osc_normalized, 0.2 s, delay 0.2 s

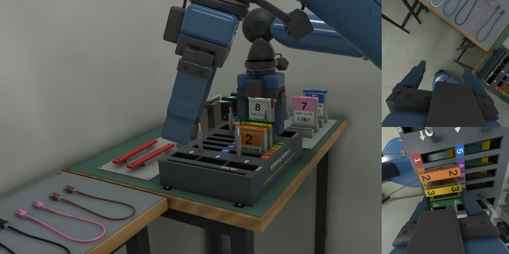R 515 -59 91, 0 0 -100, 100 0 0, 76. L 423 369 237, 31 14 -94, 41 -91 0, 94. Base. Camera 181 714 352, 54 -79 -29, -83 -55 -7

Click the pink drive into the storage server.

[0.000, -0.020, 0.094, 0.000, 0.000, 0.000, -0.61, 0.000, 0.000, 0.000, 0.000, 0.000, 0.000, -1.00, 0.000, 0.000, 0.000]
